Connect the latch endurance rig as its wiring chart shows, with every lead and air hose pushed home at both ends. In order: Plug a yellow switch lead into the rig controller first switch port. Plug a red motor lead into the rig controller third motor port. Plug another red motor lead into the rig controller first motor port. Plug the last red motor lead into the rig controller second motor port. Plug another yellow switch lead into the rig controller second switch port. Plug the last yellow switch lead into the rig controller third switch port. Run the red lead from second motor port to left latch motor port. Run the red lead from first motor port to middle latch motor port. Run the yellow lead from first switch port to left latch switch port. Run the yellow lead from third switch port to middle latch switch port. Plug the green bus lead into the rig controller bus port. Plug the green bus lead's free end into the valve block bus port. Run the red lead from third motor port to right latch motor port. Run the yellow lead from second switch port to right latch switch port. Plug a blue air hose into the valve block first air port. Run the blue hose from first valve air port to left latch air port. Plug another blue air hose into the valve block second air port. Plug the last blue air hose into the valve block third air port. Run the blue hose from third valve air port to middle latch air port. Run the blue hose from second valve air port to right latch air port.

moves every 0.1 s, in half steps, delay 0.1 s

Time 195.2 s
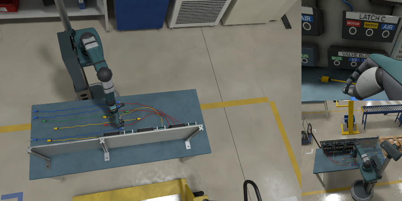C568 R495959375554583485485492401000t515537625i516555626m506543575e462832423

R525510488477464534500
R526512490479464536500
R526512490477466534500
R526510490477466534500
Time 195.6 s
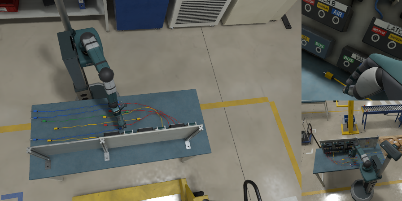C568 R499962373535592483515477404000t515537625i516555626m506543575e465835424

R524510491477466534500
R524512491477466534500
R524512491475466534500
R524512491475466534500
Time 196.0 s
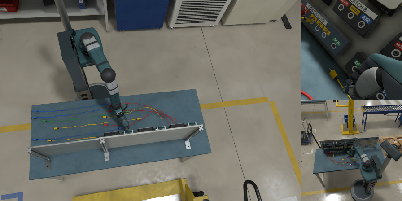C568 R504964370516595474545469416000t515537625i516555626m506543575e468838425

R526514493475466534500
R526514493475466534500
R523514492475466534500
R523514492475468534500
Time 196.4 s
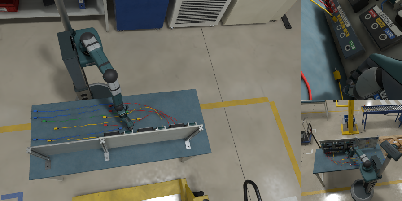C568 R508967367501591458572471437000t515537625i516555626m506543575e471842427

R523514492473468533500
R523516492473468533500
R523516492472468534500
R523516492472468534500
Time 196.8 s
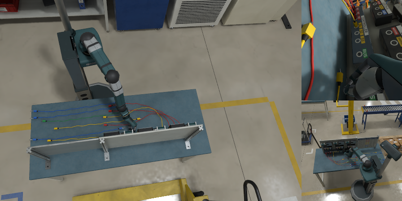C568 R513970365491580441590481461000t515537625i516555626m506543575e473847428

R522516491472470534500
R522516488473472533500
R519512477479480525500
R516510467487488515500
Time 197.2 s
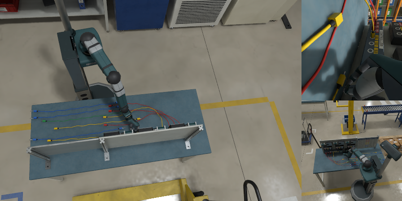C568 R517973362488564424599500485000t515537625i516555626m506543575e475854430

R510518472
R503526489
R498518515500498500500
R494510538
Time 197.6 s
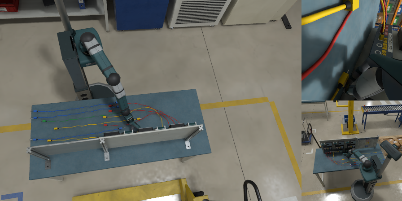C568 R519976356488558419599506490000t515537625i516555626m506543575e474861431

R491508552500496500500
R489506553501496501500
R485502552501496501500
R480494546t503500500
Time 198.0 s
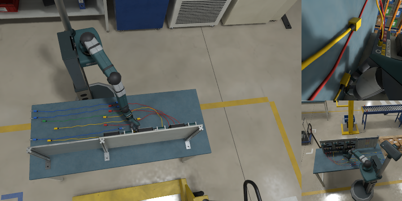C568 R518977365490558419600506492000t513537625i516556626m506543575e476858432

R468474527500502500500
R457450507500506500500
R451440497500508500500t499500500
R454444494500508500500t499500500
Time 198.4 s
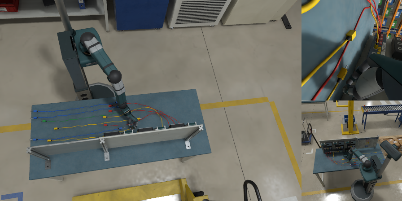C568 R512971371489558419599506492000t516538625i516556626m506543575e476850431

R471466495
hold
hold
hold
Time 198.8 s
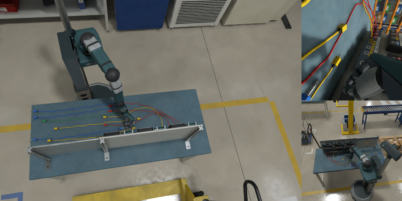C568 R506964370487558420599506488000t515538625i516556626m506543575e474842429

hold
hold
R494496500511512485500
R490492501522524471500
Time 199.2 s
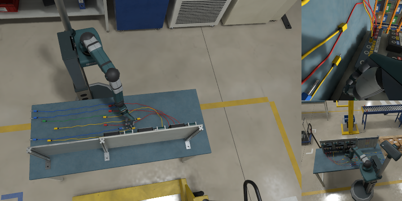C568 R506964370486558420599506487000t515538625i516556626m506543575e474842429

R489490502527530464500
R489490502527530464500
R489490500526530463500
R487492501526532463500
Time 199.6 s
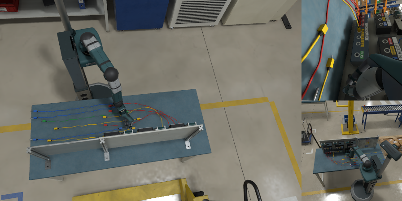C568 R503962371488576436593485465000t515538625i516556626m506543575e472838428

R486492502524532464500
R487492501524530464500
R484494501524532464500
R484494501524532464500
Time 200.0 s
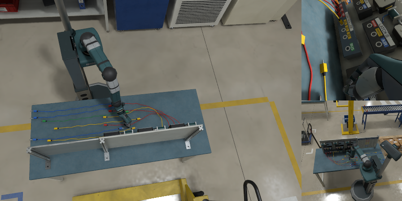C568 R501961372498588452576470441000t515538625i516556626m506543575e469836427

R484494501524532464500
R486494502523532463500
R486494502523532463500
R484494501523532463500
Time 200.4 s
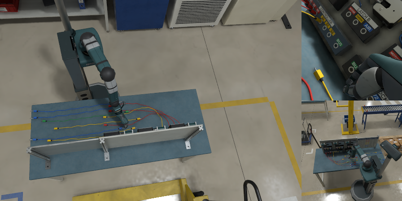C568 R499960373513594467550465421000t515538625i516556626m506543575e467834425

R483494502523532463500
R484496504521532464500
R484496504521532464500
R483496502520532463500
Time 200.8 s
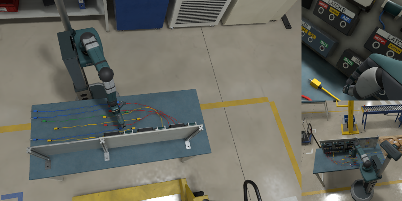C568 R496959374532592477520470407000t515538625i516556626m506543575e464833424

R483496502520534463500
R483498505520532463500
R483498505520532463500
R486498505518530467500
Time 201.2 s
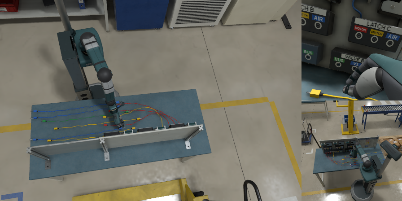C568 R494958375552583480490483402000t515538625i516556626m506543575e462833423

R491498502511518479500
hold
hold
R500500500500500500500
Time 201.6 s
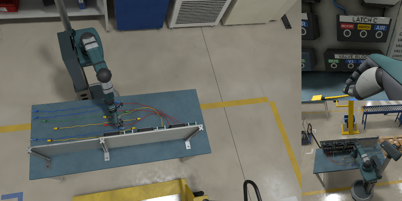C568 R492957375560577479478491403000t515538625i516556626m506543575e461833423

hold
R503502500t500495500i499505500
R526518498500496500500t500491500i499509500
R550538495500492500500
R567552493500488500500
R572556493500488500500
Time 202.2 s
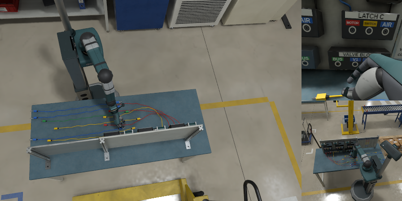C568 R498961375561577481481492402007t515530625i516563626m506543575e464838423

R568554494500488500500
R558550498500490500500
R540542499500494500500
R521532497
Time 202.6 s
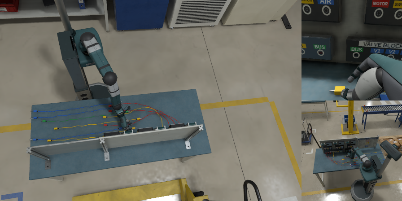C568 R512973374562578487489492401010t515529625i516564626m506543575e470851426

R509518498500498500500
R501506501
hold
Rt499505500i500494500
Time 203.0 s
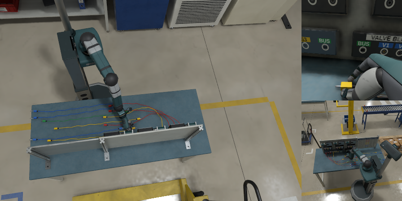C568 R515977374562578488490492401009t516529624i516564626m506543575e471856427

hold
Rt499505500i501493500
Rt499501499i501497499
Rt500511496i502488495m500500498
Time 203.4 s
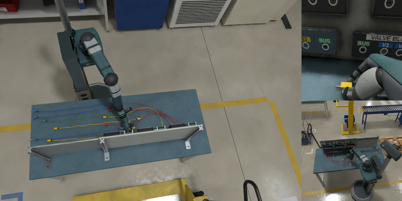C568 R515977374562578488490492401004t516532625i516560626m506543575e471856427

Rt501522492i504478491m500500497
Rt501522492i503480492m500500497
Rt500513496i499488496m500500497
Rt501512496m500500497
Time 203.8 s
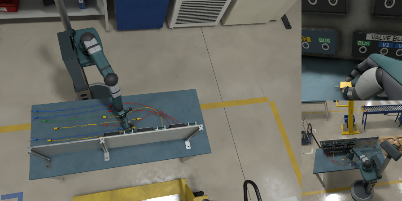C568 R515977374562578488490492401001t516534624i521557625m506543572e471856427

Ri501489496m500500497
R500496500m500500497
R500480500
R500460500m500500497
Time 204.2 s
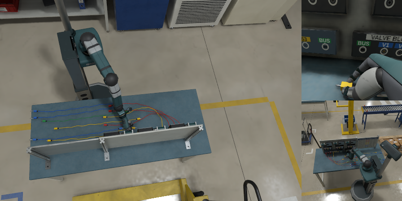C568 R515977374562578488490492401002t516534624i516558625m506544568e471855427

R499448501
R500448503m500500497
R501468501t501514495i502487495m500500497
R501488501t501512496i502489496
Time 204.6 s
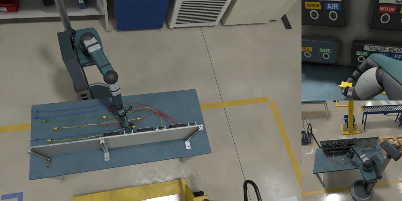C568 R515968374562578487490492401002t516534624i516558625m506544565e471846427

Rm500501498
hold
R504502502503500500500t501514495i502487495
R520512504520504501500t501515495i502486495
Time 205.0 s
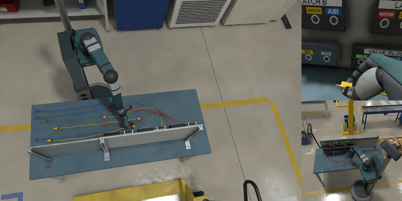C568 R515966374562578488490492401003t516534624i516558625m506545563e471844427

R538522506540510502500t502516495
R548530508549514503500t502517494i503484494
R545532510546514506500t502521492i504480491
R528534507532510506500t502524490i504477489
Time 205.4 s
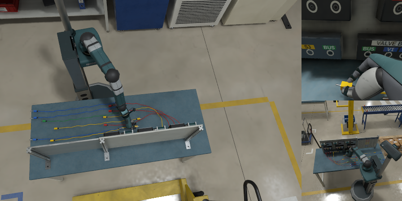C568 R522970376561579502484515402002t517534624i516558625m506545563e474844429

R513534502517506504500t502519493i502481492
R503524500t501507498i498492497
R500508500t501499500i497502500
Rt500497500i497504500
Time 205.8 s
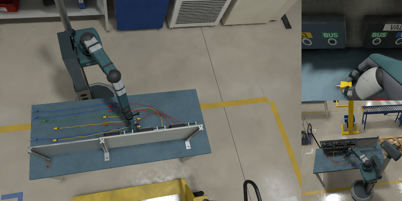C568 R526977377559580512478530407002t516534624i519558625m506545563e476849430

Rt500496500i498506500
Rt499495500i498508500m500499505
Ri498508500m500499504
Rt499498500i498509501m500499508
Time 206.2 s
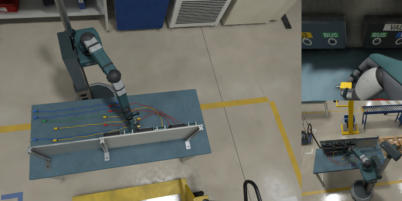C568 R526977377559580511478529407008t516529624i516561624m506544564e476849430

R499500499t499500500
R490488498501502501500i498508502m500501504
R483476496m500500502
R480468496500504500500i499502500m500500502
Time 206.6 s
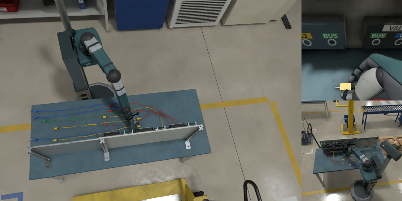C568 R525976377559580511478529407013t515527624i515568625m507544571e476848430

R482470498i501497500m500500502
R487480498i501496499m500500502
R496492498i501496500
hold
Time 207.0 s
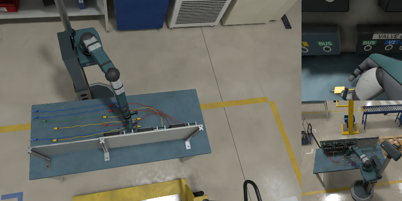C568 R521970376559580510476529407013t515527624i515568626m507543573e474841429

Ri500499500
R501500501499500499500i500499500
R506504503489494497500t500505499i500494499m500500499
R510508505478486496500t500501500i500499500m499500500
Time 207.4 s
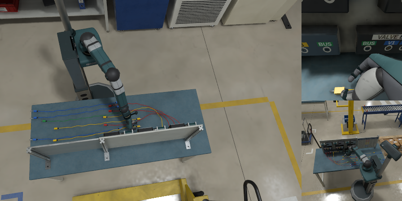C568 R521970376559580510476529407012t515527624i515566625m507543574e474841429

R511510506472482496500t501506498i501493498m500500499
R512508508469482496500t500499500i500502500m500500501
R512514508468484494500t500499501
R514518506471486495500
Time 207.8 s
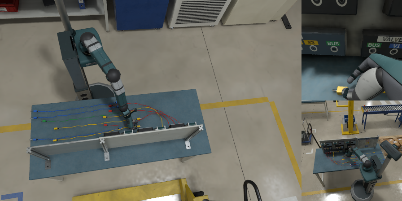C568 R523972377560580502488512401005t516532623i516561624m506543573e475846430

R511524506480490496500
R507528505489494497500
R503520503496498498500
hold
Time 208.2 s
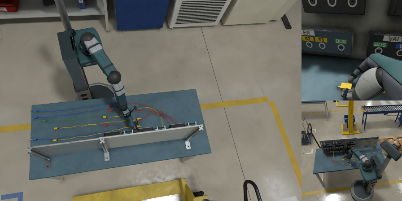C568 R526977378563578494496496400009t515529625i516564625m506543574e476855431

hold
Rt499505500i500497500
hold
Rt499506500i500496501
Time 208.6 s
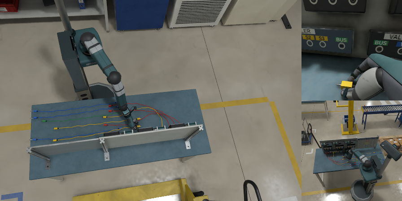C568 R526977378563578494496496400006t516532625i516563625m506543574e476856431

Rt499505500i500496501
Rt499501500i500499500
Rt500511496i502489496m500500498
Rt501521491i504480491m500500497
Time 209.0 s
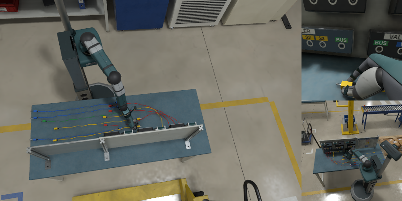C568 R526977378563578494496496400003t516534625i516561626m506543574e476856431

Rt501522491i503480491m500500497
Rt500513496i501489496m500500497
Rt500512496m500500497
R500496500m500500497
